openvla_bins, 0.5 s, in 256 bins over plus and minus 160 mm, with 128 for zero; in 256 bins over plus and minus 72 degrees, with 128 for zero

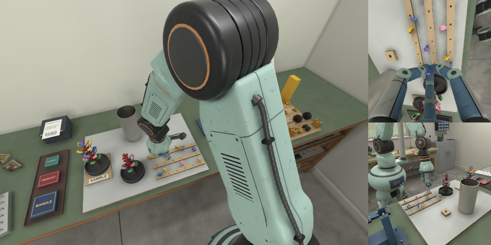R -94 126 733, -2 53 85, -30 81 -51, 0, tips 0 -8 146, 7 4 146, -5 3 147. Base. Camera 736, 0 -69 -73

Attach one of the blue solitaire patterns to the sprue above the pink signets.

88 130 104 150 119 107 0 128 128 128 128 128 128 128 128 128 128 128 128
